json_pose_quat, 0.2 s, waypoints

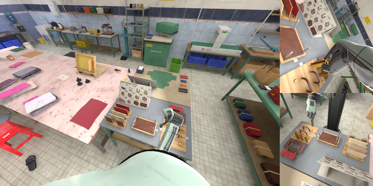R 578 -32 257, 14 -23 -96, 84 55 -1, 7, tips 20 37 148, 21 72 150, 8 54 76, -13 51 68. Base. Head 23 46. Camera 105 31 1009, 64 27 -72, 39 -92 0
{"arm": {"position": [0.578, -0.032, 0.257], "rotation": [0.119, 0.472, 0.871, -0.068], "gripper": 0.007, "thumb": [0.020, 0.037, 0.148], "index": [0.021, 0.072, 0.150], "middle": [0.008, 0.054, 0.076], "ring": [-0.013, 0.051, 0.068]}, "base": [0.000, 0.000, 0.000], "head": [0.401, 0.798]}

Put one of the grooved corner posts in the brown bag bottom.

{"arm": {"position": [0.587, -0.007, 0.268], "rotation": [0.121, 0.355, 0.926, -0.048], "gripper": 0.000, "thumb": [0.022, 0.052, 0.144], "index": [0.024, 0.058, 0.145]}}
